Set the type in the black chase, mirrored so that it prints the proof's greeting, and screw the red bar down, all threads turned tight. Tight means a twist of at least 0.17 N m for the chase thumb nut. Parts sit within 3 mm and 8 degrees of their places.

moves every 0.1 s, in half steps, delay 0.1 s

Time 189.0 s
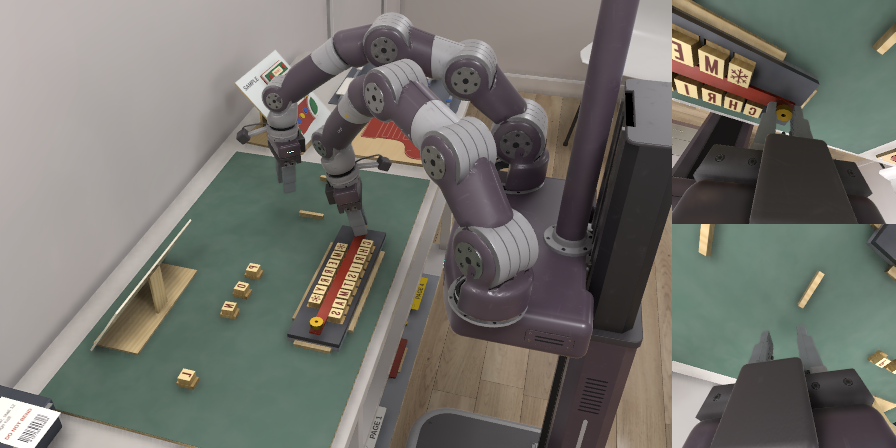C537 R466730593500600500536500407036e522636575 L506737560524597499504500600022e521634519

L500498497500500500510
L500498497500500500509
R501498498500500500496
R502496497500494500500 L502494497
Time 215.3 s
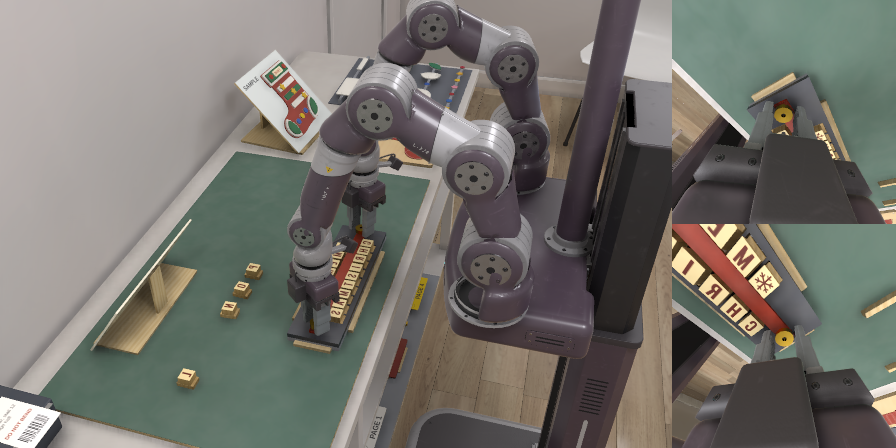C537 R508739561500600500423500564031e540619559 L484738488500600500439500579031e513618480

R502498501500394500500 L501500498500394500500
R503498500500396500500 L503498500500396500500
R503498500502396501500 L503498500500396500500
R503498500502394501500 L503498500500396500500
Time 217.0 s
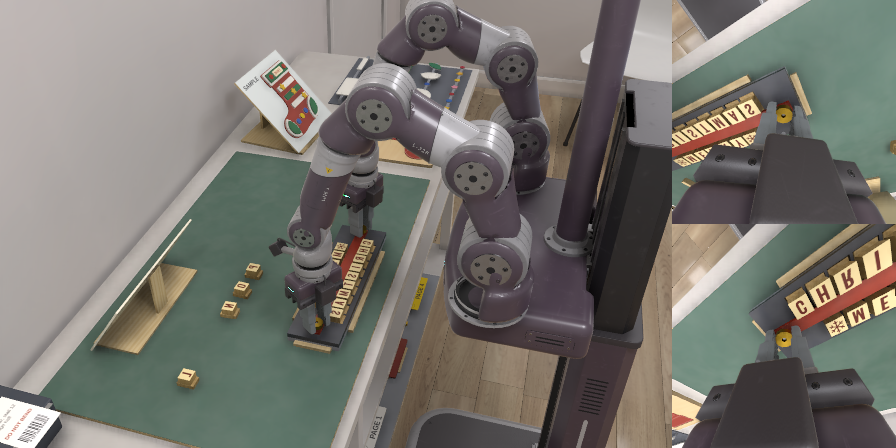C537 R508739561500600500430500429023e539619559 L484738488501600500416500446022e513618479

R503498500499604502500 L500498500502602501500
R503498500497604500500 L500498500502604501500
R503498500497604500500 L500498500500604503500
R503498500499606502500 L500498500500604503500
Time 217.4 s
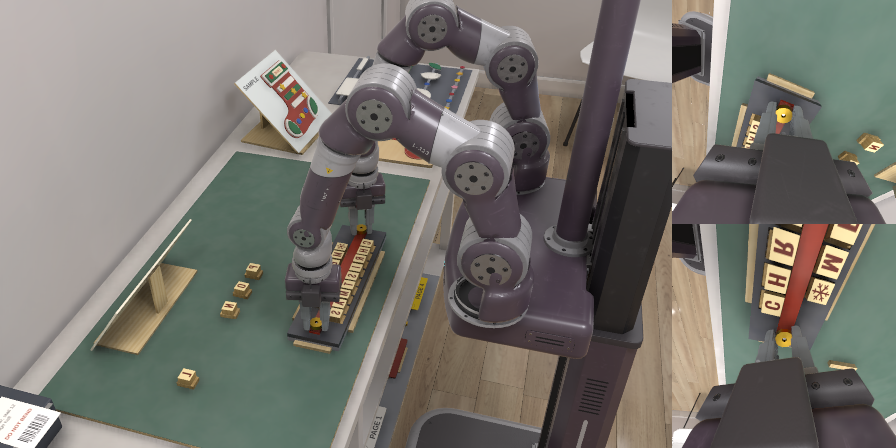C537 R508739561500600500400500498023e539619559 L484738488500600500402500520022e513618479

R503498500500604500500 L500498500502602501500
R502498501500604500500 L500498500502602501500
R502498501499604502500 L501498498500604503500
R502498501499604502500 L501498498500604503500
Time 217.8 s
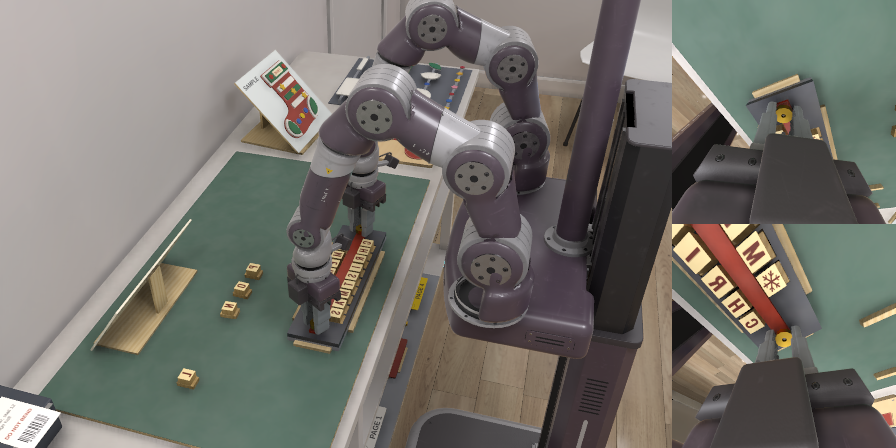C537 R508739561500600500428500570023e539619559 L484738488501600500444500583022e513619479

R502498501499606502500 L501498498500604503500
R502498501500606500500 L501498498502604501500
R502498501500604500500 L501498498500602500500
R503498500499604502500 L501498498500604500500
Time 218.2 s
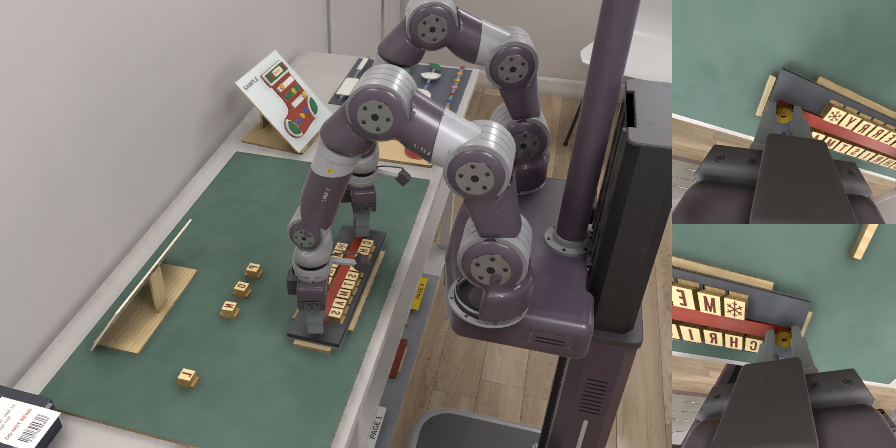C537 R508739561500600500498500600023e539619559 L484739488500600500518500598022e514619479

R503498500499604502500 L501498498500604503500
R503498500499606502500 L501500498500604503500
R503498500499606502500 L501500498500606500500
R503498500497604500500 L501500498500604500500
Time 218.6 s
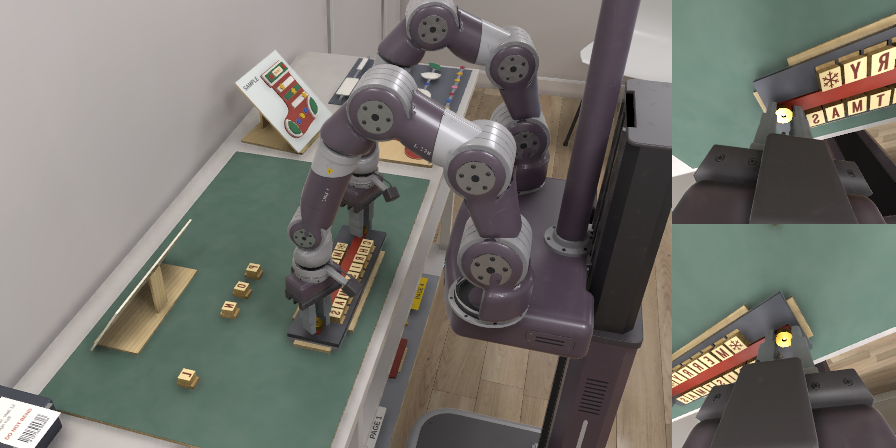C537 R508739561500600501569499572023e539619559 L484739488500600500582500558022e514619479

R503498500497606500500 L501500498500604500500
R502498501499606502500 L501500498502604501500
R502498501500606500500 L501500498502604501500
R502498501499606502500 L501500498500604503500
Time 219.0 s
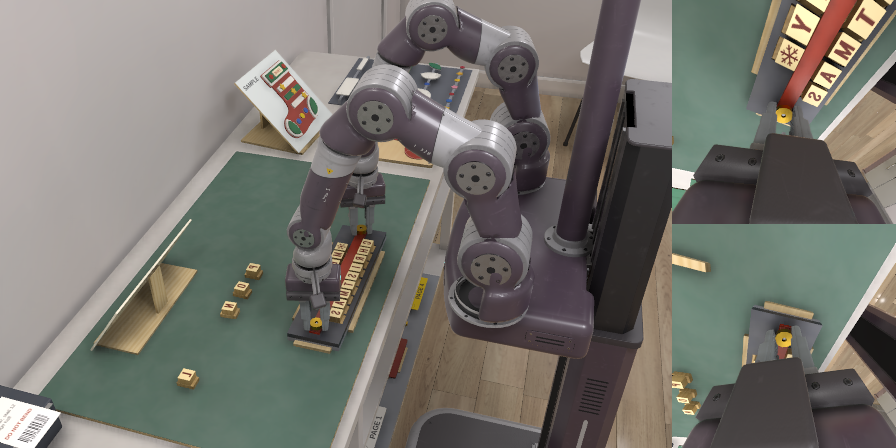C537 R508739561501600500600499502023e539619559 L484739488501600501599499484022e514619479

R502500501499604502500 L501500498500604503500
R502500501500606500500 L501500498500604503500
R502500501500604500500 L501500498500602503500
R502500501500606500500 L501500498500606503500
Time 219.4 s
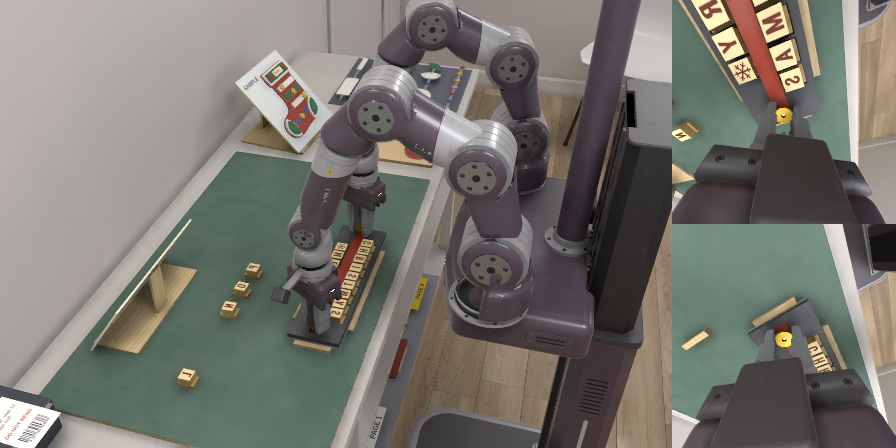C537 R508739561501600500572500430023e539619559 L484739488501600500559500419022e514619479

R502500501500604500500 L501500498500604503500
R502500501500578500500 L501500498502578501500
R502500501500534500500 L501500498500534500500
hold
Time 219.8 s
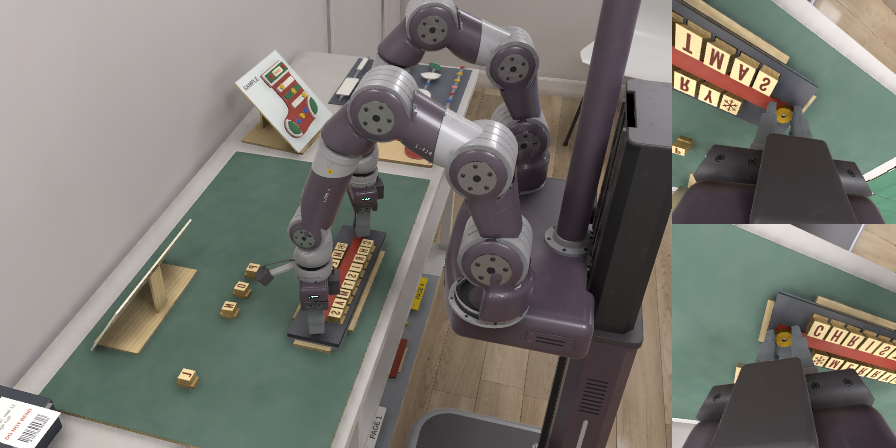C537 R508739561501600500517500401023e539619559 L484739488500600500500500400022e514619479

hold
L502498501500500500500
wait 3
L502498501500500500500
hold
hold
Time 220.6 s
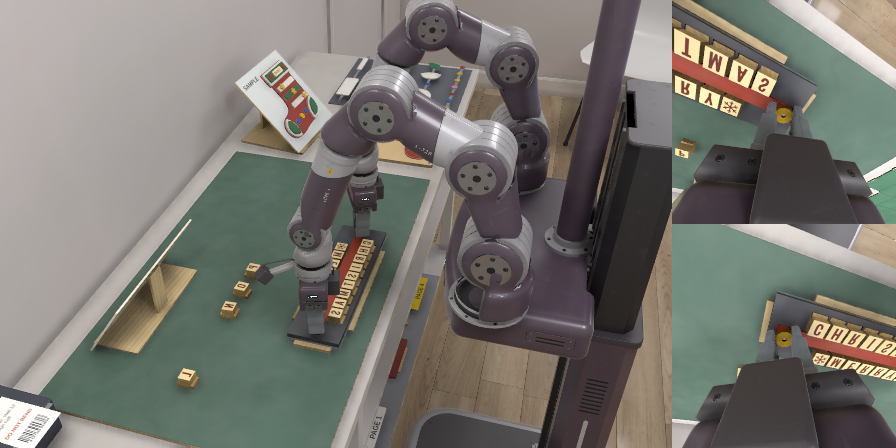C537 R508739561501600500516500401023e539619559 L484739488500600500498500400022e514619479

hold
R502500501500500500510 L502498501500500500510
R502500501500500500508 L502498501500500500508
L502498501500498500500
R503498500500470500500 L503500500500468500500
R503496500502426501500 L502500497500426500500
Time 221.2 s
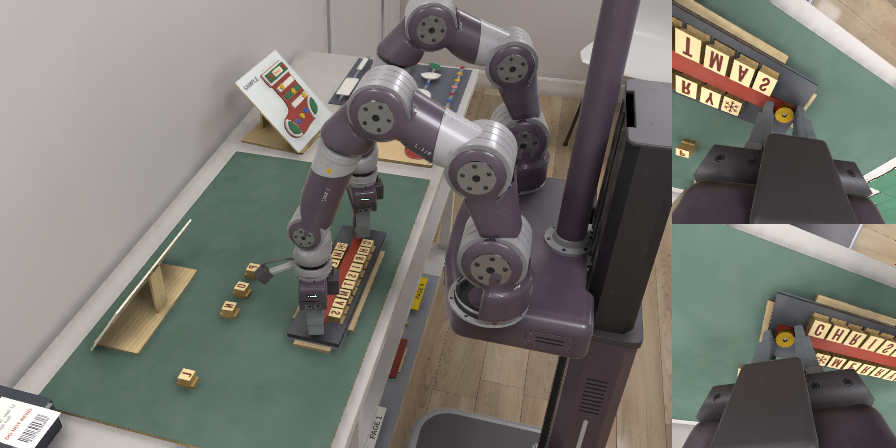C537 R508739561501600500516500401031e539620559 L484739488500600500499500400030e514619479

R503498500502402501500 L502498497500402500500
R503500500500398500500 L501498498500396500500
R503500500498396499500 L500498500498396499500
R501498498500396500500 L502498501498396499500
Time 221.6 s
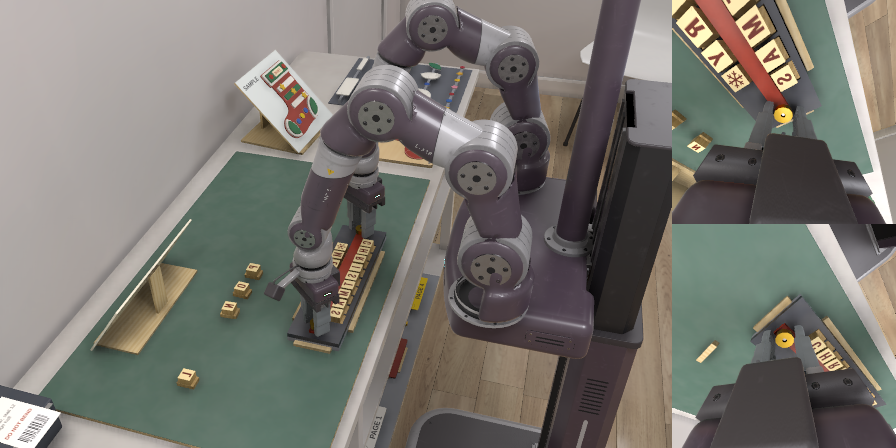C537 R508739561500600501572500431031e539619559 L484739487500600501560500420030e514619479

R501498498500396500500 L502498501500396500500
R503498500501396498500 L503500500500396500500
R502498501501394498500 L501500498500394500500
R502498501500396500500 L501498498498396499500
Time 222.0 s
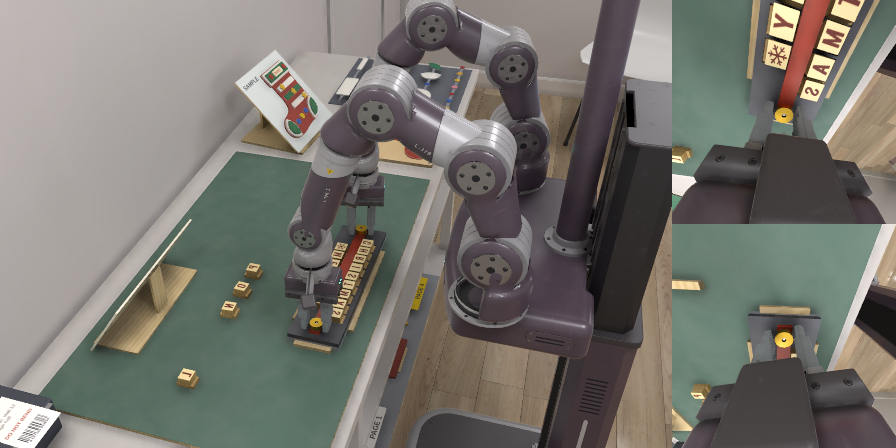C537 R508739561500600500600499502031e539619559 L484739488500600500599500486030e514619479

R502498501500396500500 L502498501498396499500
R501498498502396501500 L502498501500396500500
R501500498500394500500 L503498500500394500500
R503498500501394498500 L503498500500396500500
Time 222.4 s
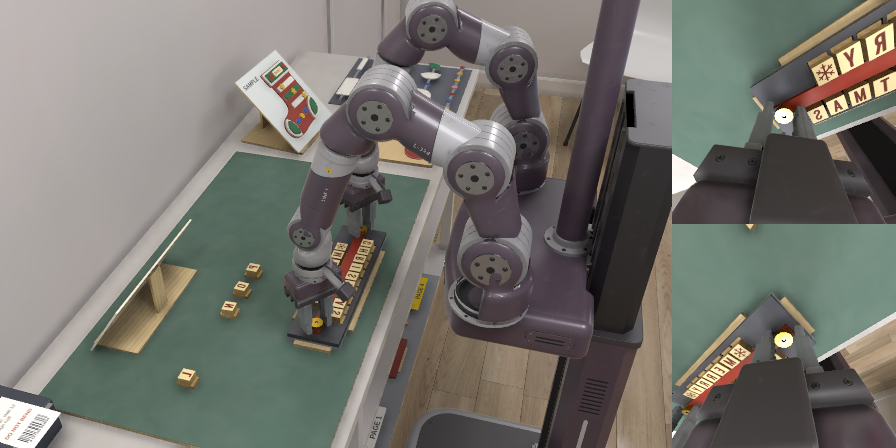C537 R508739561500600500569500572031e539619559 L484739488500600500580500560030e514619479

R502498501500396500500 L503500500500396500500
R500498500500396500500 L503500500501394498500
R500500500502398501500 L503498500501396498500
R503498500502396501500 L500498500500398500500
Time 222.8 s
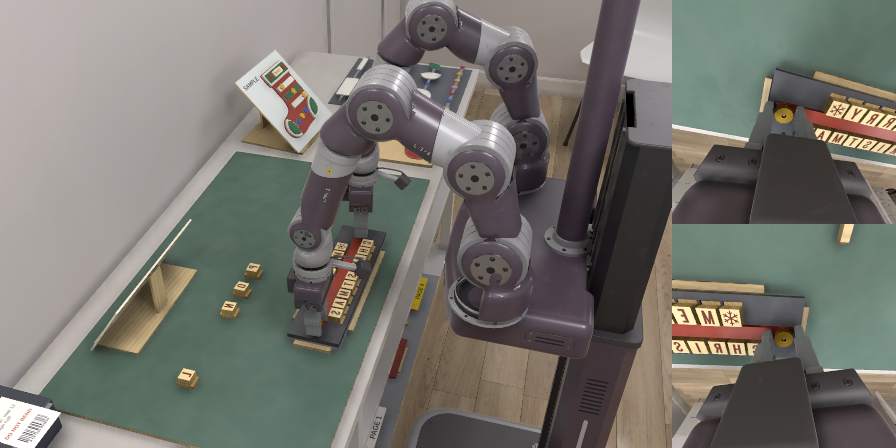C537 R508739561500600500497500600031e539619559 L484739488500600500514500599030e513619479

R503498500501394498500 L500498500500396500500
R500498500501396498500 L503498500500396500500
R500500500500396500500 L503498500500396500500
R503498500500396500500 L502498501500396500500
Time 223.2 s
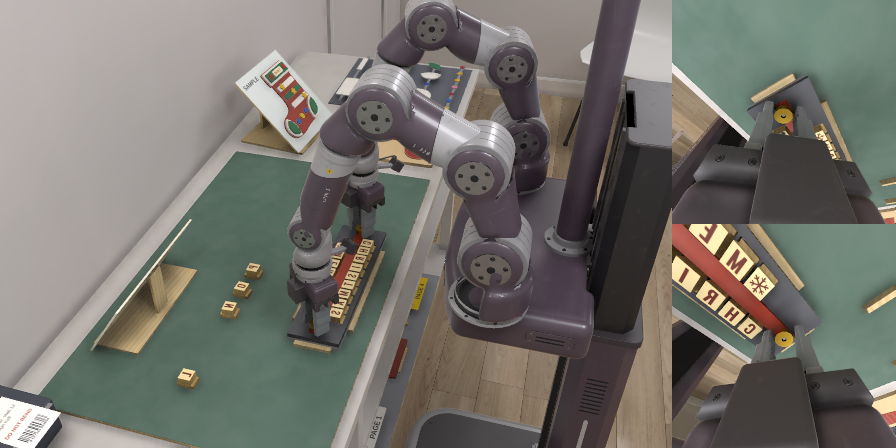C537 R508739561500600500428500569031e539619559 L484739488500600500440500580030e513619479

R503498500502396501500 L502498501500396500500
R503498500502394501500 L501498498500394500500
R503498500500394500500 L501498498500394500500
R502498501501396498500 L500498500500396500500
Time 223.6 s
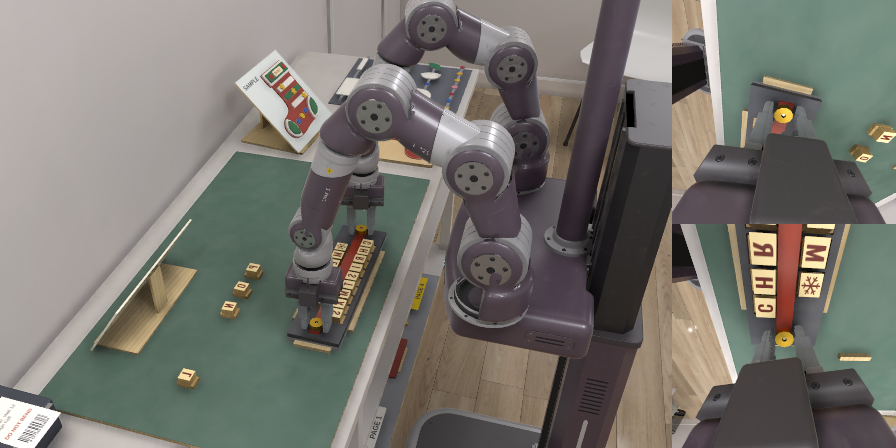C537 R508739561500600500400500498031e539619559 L484739488500600500401500515030e513619479

R502500501501394498500 L502498501500394500500
R501500498500396500500 L502498501500396500500
R501498498500428500500 L503498500500426500500
R503498500500470500500 L503500500500468500500
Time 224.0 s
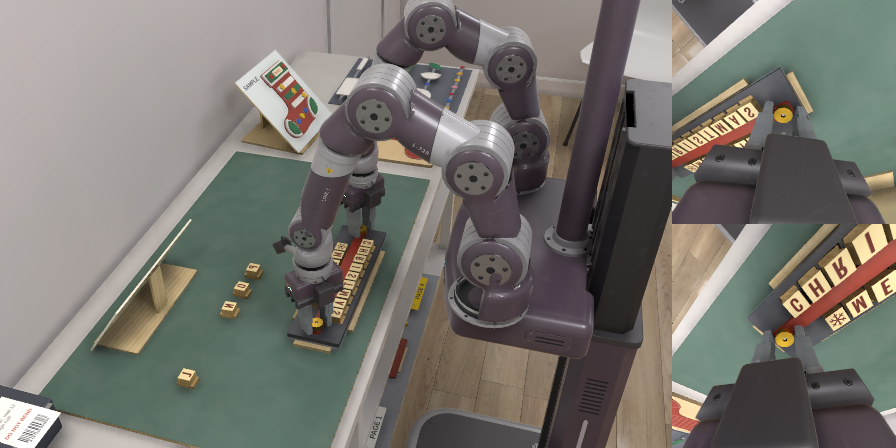C537 R508739561501600500431501428031e539619559 L484739488500600500420500441030e513619479

hold
R502498501499500502489 L500498500500502500488
hold
R503498500 L503498500500500500500
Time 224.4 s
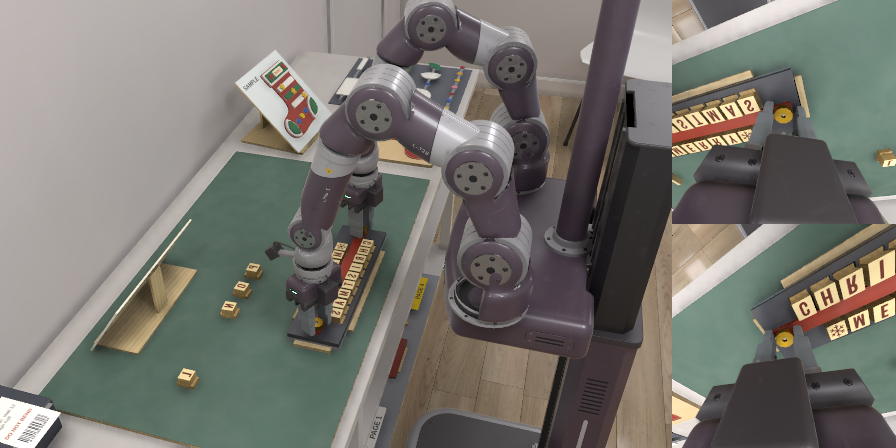C537 R508739561501600500441500419023e539619559 L484739488500600500429500430028e513619479

hold
R503498500502502501495 L501498498500502500500
R503498500502530501500 L501498498500532500495
R503498500500572500500 L501498498500572500500
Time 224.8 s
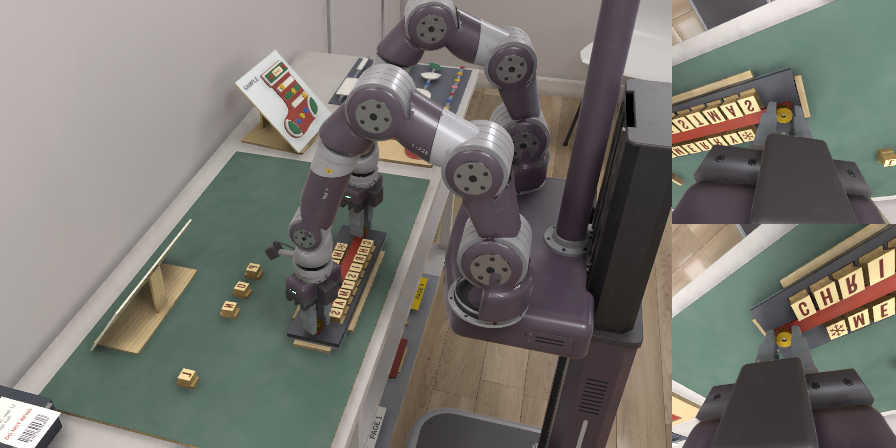C537 R508739561500600500439500421023e539619559 L484739488500600500426500432022e513619479

R503498500500598500500 L501498498500598500500
R503498500500602500500 L501498498502604501500
R503498500499604502500 L501498498502608501500
R503498500499604502500 L501498498499608502500
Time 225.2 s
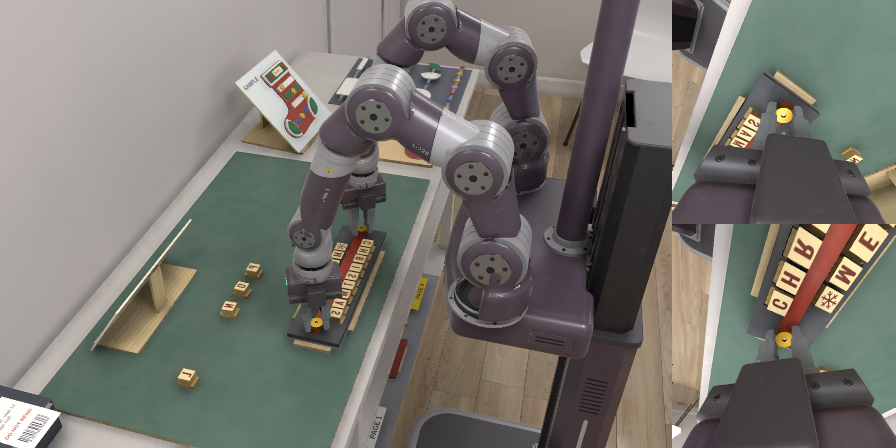C537 R508739561500600500402500480023e539619559 L484739488500600501400500497022e513619479

R502498501499604502500 L501498498499606502500
R502498501499604502500 L501498498502606501500
R502500501499604502500 L501498498502604501500
R502500501499604502500 L501498498500604503500
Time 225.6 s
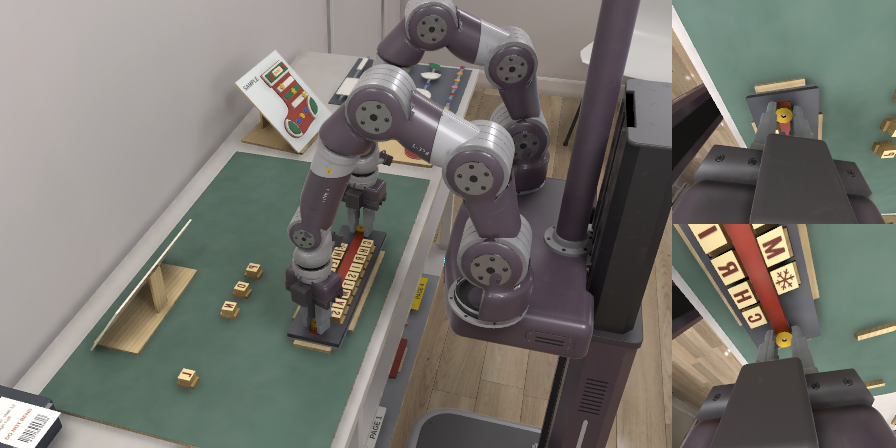C537 R508739561500600500416500554023e539619559 L484739488501600501427500568022e513619479

R502500501500604500500 L501498498500606503500
R502500501500604500500 L501498498499606502500
R502498501500470500500 L503498500500470500500
hold
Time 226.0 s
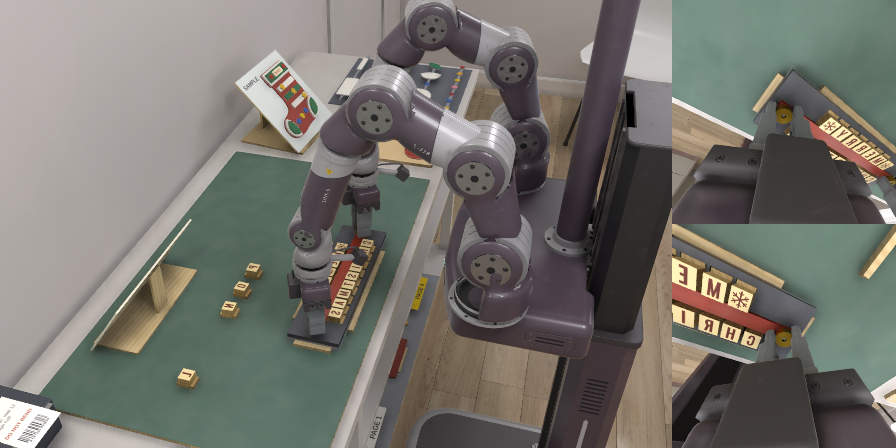C537 R508739561500600500466500594023e539619559 L484739488500600500482500598023e513619479

hold
hold
hold
R503498500500544500500
R502498501499588502500
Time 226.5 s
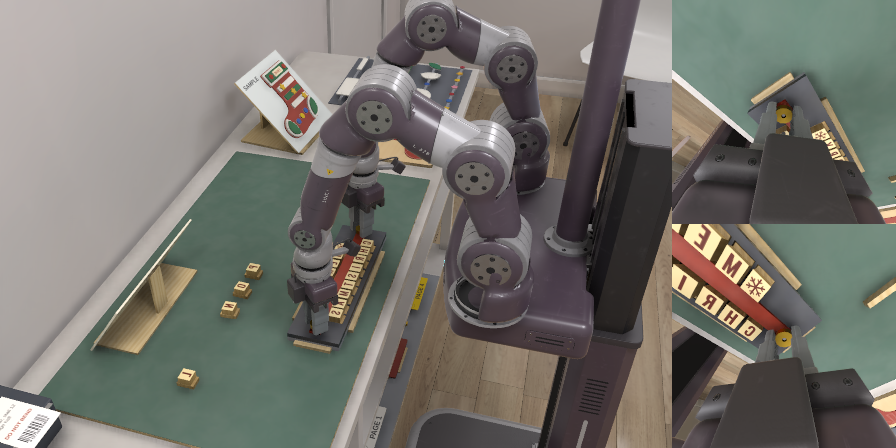C537 R508739561500600500440500580023e539619559 L484739488500600501454499589022e513619479

R502498501499604502500
R502498501499606502500
R502498501499608502500
R502500501499608502500
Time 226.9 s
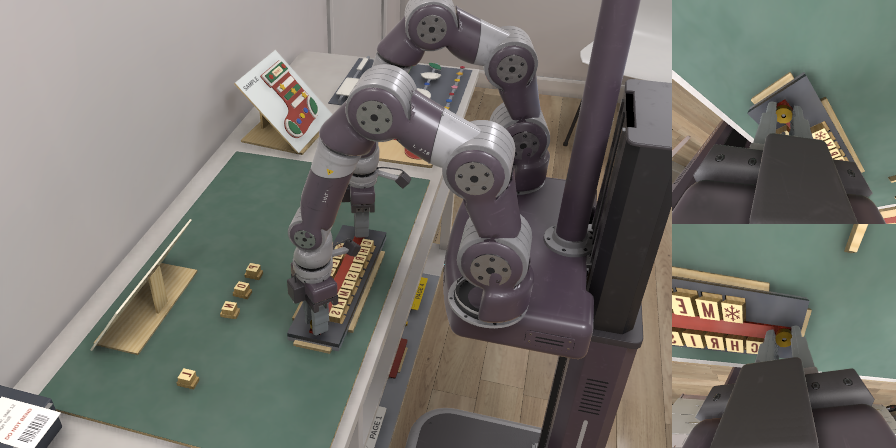C537 R508739561500600501507499600023e539619559 L484739488500600501454499589022e513619479

R502500501499606502500
R502500501499606502500
R502500501499606502500
R502500501499602502500
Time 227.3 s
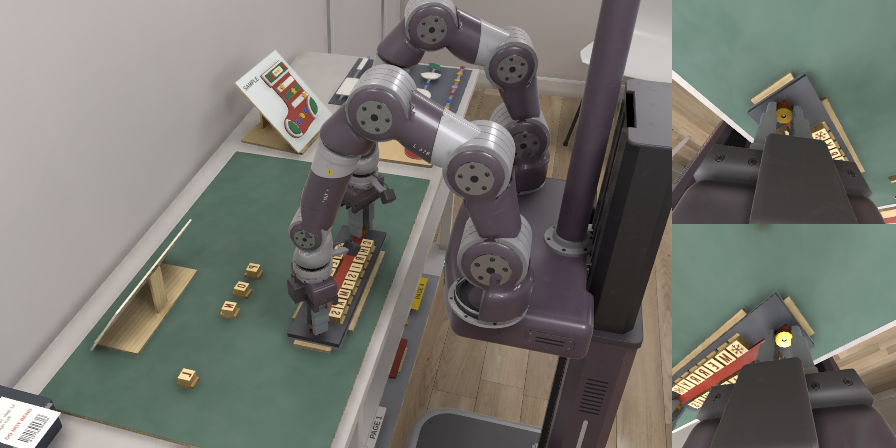C537 R508739561500600501576499565023e539619559 L484739488500600501454499589022e513619479

R503498500500464500500
R503498500
hold
hold
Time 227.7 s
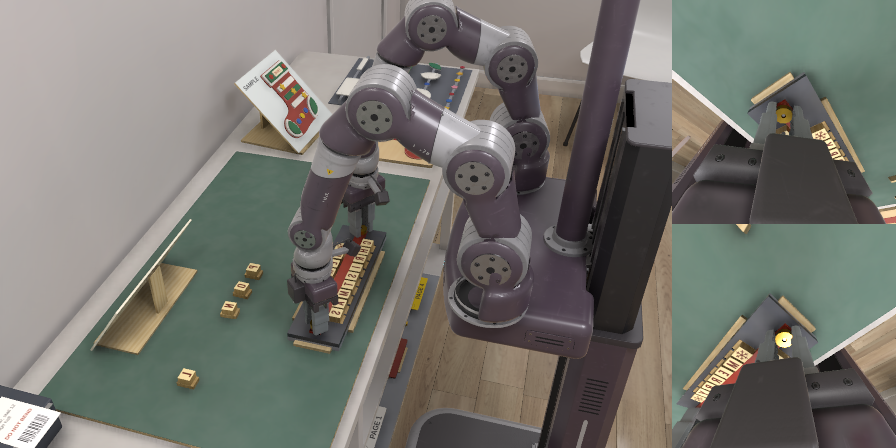C537 R508739561500600501579500561023e539619559 L484739488500600501454499589022e513619479

hold
R503498500500508500500 L502498501500510500500
R503498500500516500500 L502498501500518500500
R503498500500514500500 L502498501500514500500
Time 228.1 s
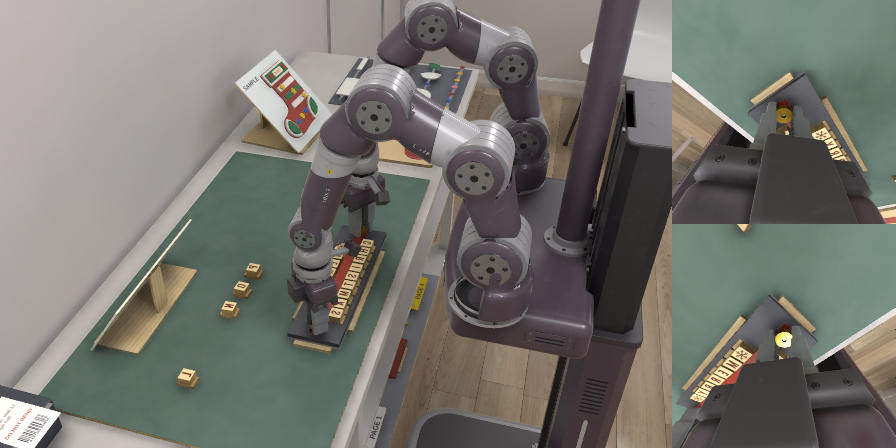C537 R508739561500600501581499559023e539619559 L484739488500600501458500591022e513619479

R502498501500508500500
hold
hold
R500498500500502500510 L500498500502504501510
